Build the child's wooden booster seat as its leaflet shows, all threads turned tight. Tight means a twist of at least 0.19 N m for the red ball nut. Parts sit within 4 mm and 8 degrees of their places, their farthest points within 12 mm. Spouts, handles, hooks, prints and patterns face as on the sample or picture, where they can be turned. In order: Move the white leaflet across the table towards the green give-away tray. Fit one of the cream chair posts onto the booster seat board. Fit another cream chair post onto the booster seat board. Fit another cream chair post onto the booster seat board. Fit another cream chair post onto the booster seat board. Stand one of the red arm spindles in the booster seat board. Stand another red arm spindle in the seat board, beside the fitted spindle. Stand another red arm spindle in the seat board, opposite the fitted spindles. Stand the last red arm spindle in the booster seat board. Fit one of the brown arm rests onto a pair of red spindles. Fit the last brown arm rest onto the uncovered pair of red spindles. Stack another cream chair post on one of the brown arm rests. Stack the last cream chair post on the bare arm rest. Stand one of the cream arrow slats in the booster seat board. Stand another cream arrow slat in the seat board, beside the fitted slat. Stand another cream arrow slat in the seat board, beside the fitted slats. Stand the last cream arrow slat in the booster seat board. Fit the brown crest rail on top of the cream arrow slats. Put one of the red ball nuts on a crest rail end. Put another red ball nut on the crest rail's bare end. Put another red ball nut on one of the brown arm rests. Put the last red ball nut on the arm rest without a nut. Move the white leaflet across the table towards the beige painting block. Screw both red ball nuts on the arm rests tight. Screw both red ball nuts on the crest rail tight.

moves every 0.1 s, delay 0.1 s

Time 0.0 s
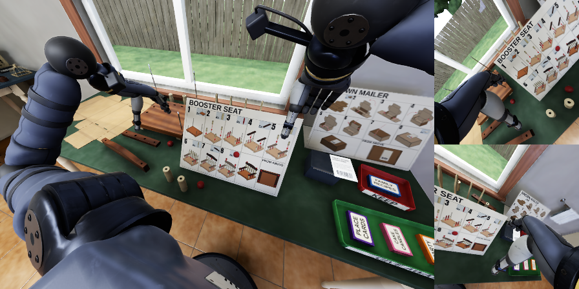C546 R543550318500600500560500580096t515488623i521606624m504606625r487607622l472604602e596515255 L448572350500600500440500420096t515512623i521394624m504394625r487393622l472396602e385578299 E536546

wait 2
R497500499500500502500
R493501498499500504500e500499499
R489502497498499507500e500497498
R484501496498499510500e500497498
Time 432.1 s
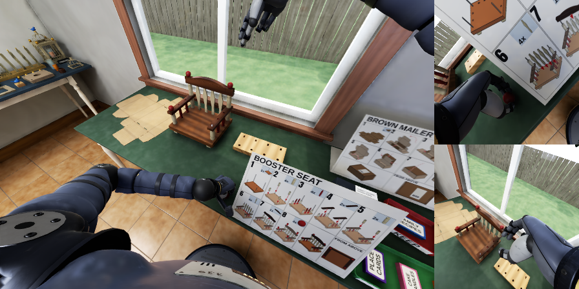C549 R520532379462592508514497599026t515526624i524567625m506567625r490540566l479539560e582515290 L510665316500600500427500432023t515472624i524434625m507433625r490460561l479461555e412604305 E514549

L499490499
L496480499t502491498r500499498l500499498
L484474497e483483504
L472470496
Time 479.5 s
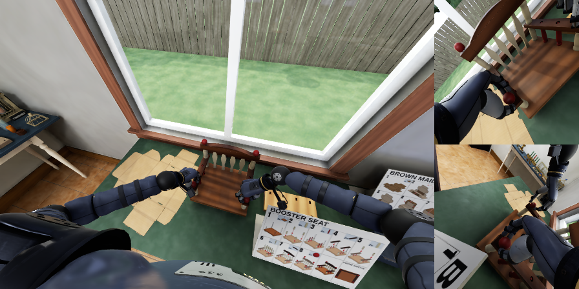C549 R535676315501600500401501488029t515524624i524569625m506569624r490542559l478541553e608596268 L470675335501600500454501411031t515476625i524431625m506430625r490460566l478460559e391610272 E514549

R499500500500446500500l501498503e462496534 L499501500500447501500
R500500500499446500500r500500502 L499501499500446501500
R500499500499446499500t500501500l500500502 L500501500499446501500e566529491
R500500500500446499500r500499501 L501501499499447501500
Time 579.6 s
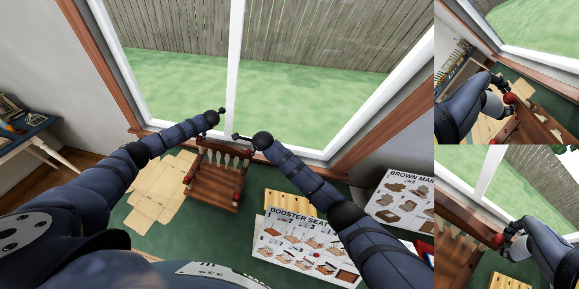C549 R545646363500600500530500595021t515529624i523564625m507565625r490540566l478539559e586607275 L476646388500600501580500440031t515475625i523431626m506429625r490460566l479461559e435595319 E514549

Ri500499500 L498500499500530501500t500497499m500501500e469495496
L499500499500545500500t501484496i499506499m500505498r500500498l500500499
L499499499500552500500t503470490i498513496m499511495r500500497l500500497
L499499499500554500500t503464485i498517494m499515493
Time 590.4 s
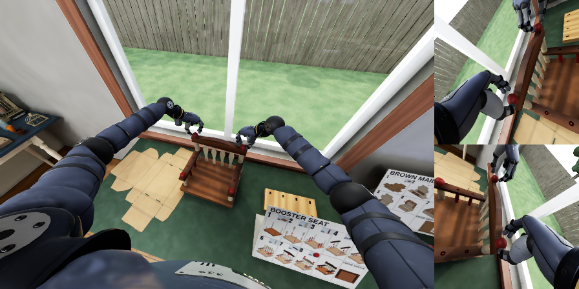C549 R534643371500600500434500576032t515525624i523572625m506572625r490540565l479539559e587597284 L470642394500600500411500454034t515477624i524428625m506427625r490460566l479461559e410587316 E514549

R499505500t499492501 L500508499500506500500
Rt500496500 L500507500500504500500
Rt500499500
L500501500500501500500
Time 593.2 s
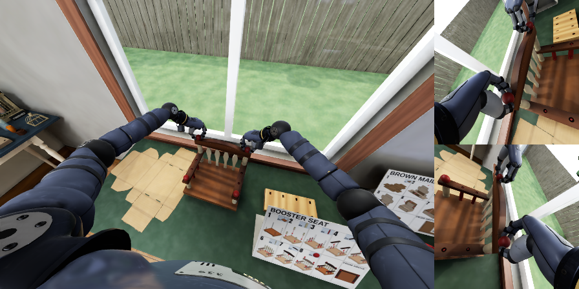C549 R540647367500600500430500572021t515529624i524565625m506565624r490543556l478542551e592599278 L476647388500600500408500461021t514472624i524436625m506435625r490457556l478459552e410589315 E514549

R510499492t502524491i497485495m500489496 L510498489500499500500t504478493
R511499491500499500500t502521493i497488496m500491497e512498493 L511498488t504481494i498508498m500510497
R511499491t501517495i498490497m500493498 L511498488t504483495i498507498m500508497
R511499492500499501500t501514496i498491498m500494498 L511498489499499500500t504485496i499506499m500507498
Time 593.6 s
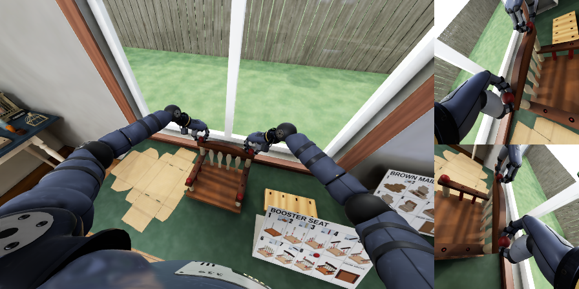C550 R544646364500600500430500571021t515529624i524565625m506565624r490543556l478542551e596598276 L479647385500600501408501460021t514472624i524436625m506434625r490457556l478458551e410589314 E514549

R509500494t501512497i499492498m500495498 L510499491t503487497i499505499m500506498
R507500495t500510497 L508499492t503489497
R504500496t500510498 L505499494t503490498i499504499m500505499
R502500498t501512497 Lt503491498i499503499m500504499
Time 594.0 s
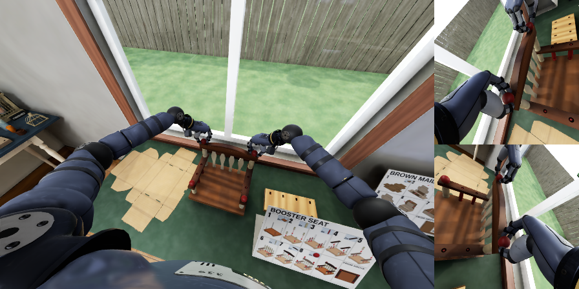C549 R548646361499600500429500570022t515528624i524565625m506566624r490543556l478542551e599598274 L483646382500600500409500459022t514473624i524436625m506434625r490457556l478458551e409589314 E514549

Rt501516496i498490497m500493498 Lt503492498i499502499
L501499498500500501500t503493499m500503499l501501501
Lt503494499i500501500r500500501
Rt501515496 Lt504491498i500503499m500504498
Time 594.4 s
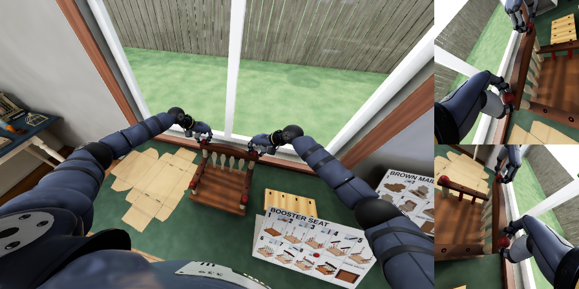C549 R548646361499600500429500570022t515528624i524565625m507566625r490543556l478542551e600599273 L483646381500600500409500459023t515473624i523436625m506434625r490457556l478458551e409589314 E514549

Rt501518495i498489497m499492497 L501499498500501500500t504487497i500505499m500506498
R501499499501506500500t503529489i497483494m499487494 L501499498500506500500t504477492i499510497m500511495l500500501
R501499499501512500500t504533486i497481493m499485493 L501499498500512500500t505468487i498515495m499516493
R501499500500515500500t505533486i497480493m500484493 L502499498500515500500r500500499l500500499
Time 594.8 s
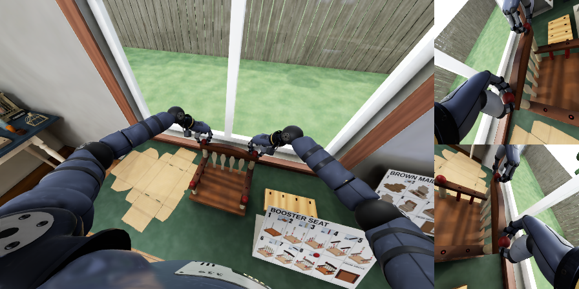C550 R548646361500600500433500575021t514529624i524565625m506565624r490543556l478542551e600599273 L483646381500600500407500464021t516472624i524436625m506435625r490457557l478459552e410589314 E514549

R502499500500515500500i497481493 L502499498500515500500t503470488i497516495
R502499500500515500500t507532487i497482494 L502498498500515500500t501470488
R502499500500515500500t509530489i497485495m498485494 L502498498500514500500t499472489i498515495m501514494
Rt510526490i497487495m498487495 L502498498500509500500t498474490i499514495m501512495r500499499
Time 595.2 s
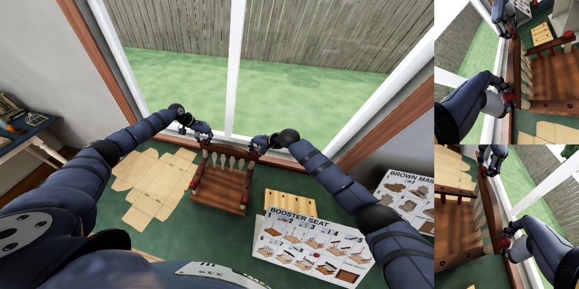C550 R548646361500600500451500587020t509529624i525563625m507566624r490543556l478542551e600601271 L483647381500600500401500485020t520471624i523436625m505437625r490458556l478459551e414589316 E514549

R502499500501504500500t512523493i497490497m499489496 L502498498500504500500t496476492i499513496m501510496
Rt513519495i497491498m500491497 Lt494478492i498512496m501509496
Rt514517496i497492498m500492497 Lt493479493i498511497
Rt514515496i498492497m499492497 Lt493481493i499509497m501509496
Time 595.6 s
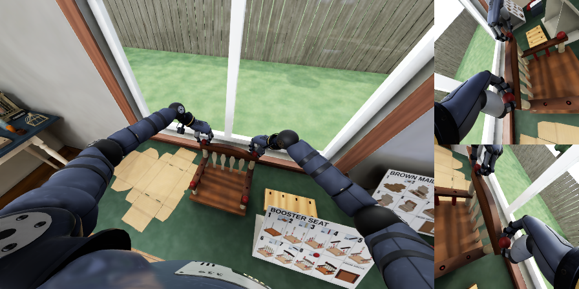C549 R548646361500600500456500590022t510529624i524564626m507566625r490543556l478542551e600602270 L483647381500600500400500491020t519471624i523437625m506436625r490457556l478459551e416589317 E514549

R500499499500500500500t510512497i498491497m499493497 Lt494481494i499508498m500509497
R499499499500503500500t509511497i498492497m499495498 L500499500500503500500t494482494i499507498m500508497
R498499499500509500500t509516495i497488496m500493497 L500499500500507500500
R498499499500512500500t509520494i497485496m500492497 L500499500500509500500t494483495i499505499
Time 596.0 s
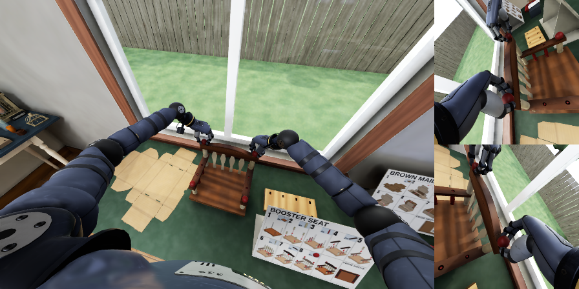C549 R549646361500600500459500591022t513528624i524566626m506564624r490543556l478542551e599602270 L483647381500600500400500494020t518472624i523438625m506435625r490457556l478459551e416589317 E514549

R499499499500513500500t508525491i497483495m500490496 L500498500500510500500t494482494i499505498
R499499500500511500500t506529489i497482494m500488495 L500498500500508500500t494481494i499506498m500510496
Ri497483494
Rt507527490i498485494m499489495 Lt493481494
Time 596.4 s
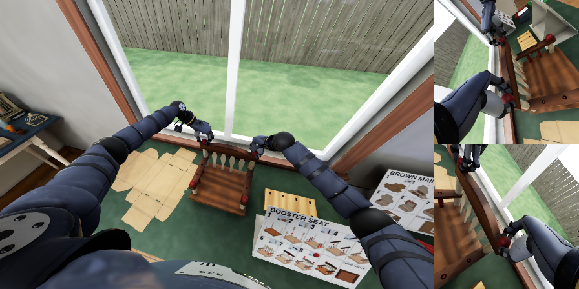C549 R548647361500600500474500597021t515528624i523564626m506564624r490543556l478542551e598604270 L483647381500600500400500505020t519471624i523438625m506435625r490457556l478459551e419589319 E514549

Rt507525491i498486495m499490496 Lm500511495
Rt507523492i498487495m500491496
Rt507522493i497488496m500492497 Lt492481493
R500498500
hold
R500497500t507521493i498488496
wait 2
Rt504511497i499494498m500496498 Lt495490497i500503499m500506498
Rt499500500i499500500m500500501 Lt501500500i500500501m500501500
Rt500499500i500502500m500502500 Lt500502500i500498500m500499500
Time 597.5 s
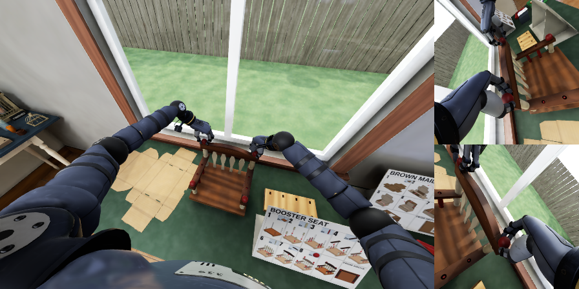C549 R548646361500600500474500597022t515527624i524564625m505564624r490543556l478542551e597604270 L483647381500600500400500505020t518471624i524438625m506434625r490457556l478459551e419589319 E514549

Rt500498500i500503500m500503500 Lt500503500i500497500m500497500
Rt501498500i500504500m500504500 Lt499503499i500496499m500496499
Rt501498500m500502500 Lt498505500i500493500m500494500r500501502l500501501
Lt497504500m500497500r500504504l501503503
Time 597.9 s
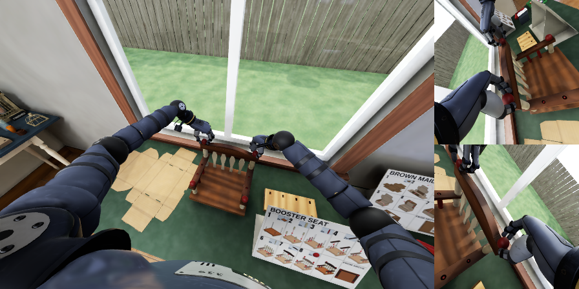C549 R548646361500600500475500597029t515524625i524568626m506568625r490543556l478542551e597604270 L483646381500600500400500506027t519475624i524434625m506430625r490457556l478459551e419589319 E514549

Rt500499500i500501500m500501500r500498503l501498503 Lr500501505l501502505
Rr501497504l500499503 L500501501t498501500i500498500r500501503
Rr500499505l501498505 L500500503r500499505
R500500499500492500500m501501501r500499503l500499503 L501499503500493500500l500499503
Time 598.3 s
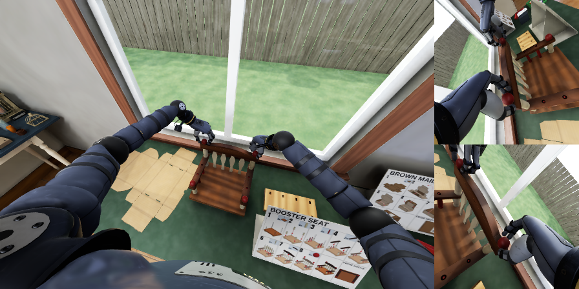C549 R548646361500600500475500597031t515523625i524570626m506569625r490540560l478540554e597604270 L483646382500600500400500506035t516478624i524429625m506428625r490459561l478461556e420589319 E514549

R500500500500478500500r500500502 L501500501500480500500l500500504e482500493
R500500500500468500500t500504499i500498499m501500500r500500505l500499504 L499500500500471500500t499499500m500501500r500501503
R500499500500465500500t500510498i500495499m500496499r500500503l501500502 L499500499500469500500t500489498i500505499m500506498r500501501l501500501
R500499500500473501500t500504499i500498499m500498499r500500503l501500503 L500499499500476500500t499497500i500502500m500504500r500501501l501500500
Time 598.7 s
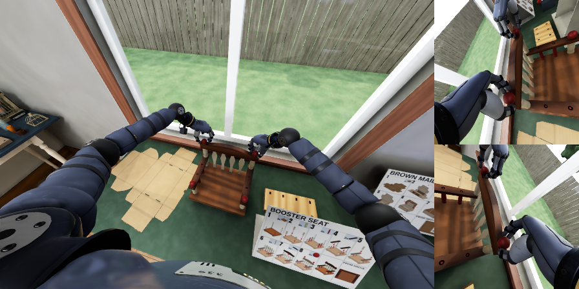C549 R548646361500600500443500582029t515525624i524568625m507569625r490540564l478539558e600600272 L483646382500600500403500474034t515477624i524428625m506428625r490459565l478461559e414589317 E514549

R500499501501487501500t500509498i499496499m500495498r500500499l501500499 L501500499500488500500t501491499i500504500m500505499
Rt501513497i499495499m500495498r500500497l501500497 L501500500t502479494i499509498m500509497r500500497l500500498
Rl501500497 Lt502478493i499510497m500510496l501500497
R500500501500500500500t502523492i499491497m499491497r500500497l501500497 Lt503475490i499510497m499511495
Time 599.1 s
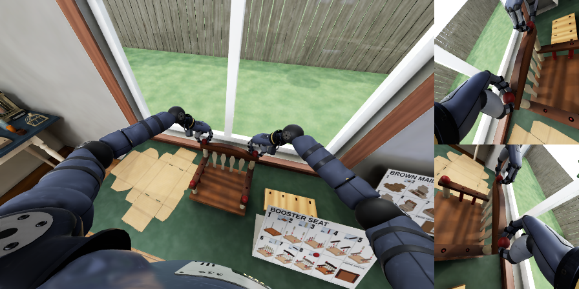C549 R548646361500600500429499570024t516527624i523565624m507566624r490540563l479539557e600598274 L483646382500600500409500458023t515471624i523434624m506433624r490460564l479461558e409589315 E514549

Rt504536485i498484495m499485494r500500497l500500498 Lt504470487i498512496m499514494r500500497l501499497
Rt504538482i498482494m499484493l500500498 Lt504467485i498514495m499516493
R499500501500501500500t504539482i498481494m499483493r500500497l500500498 Lt505466484i498516495m500517493r500500497l500500498
R499500501500504500500t504540481i498481493l500501498 L502499501500504500500t505466484r500500497l500500498
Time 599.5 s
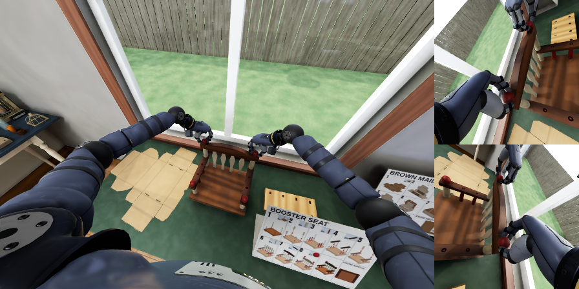C549 R548646361500600500429500570021t516529624i524564625m506564624r490540560l479539554e600598274 L483646382500600500409500458021t515470623i524434624m506433624r490460560l479460555e409589315 E514549

R499500501500510500500t504539481r500501498 L502499501500510499500l500500498
R500500501500514500500t504536483i497484494m500485493r500501498l500501498 L502499501500514499500r500499497l500499498
R500500501500515500500t505533486i497487495m501487494 L502500500500515500500
R500500501500515500500t506530488i497489496m501488495r499501499l500501499 L502500500500515500500
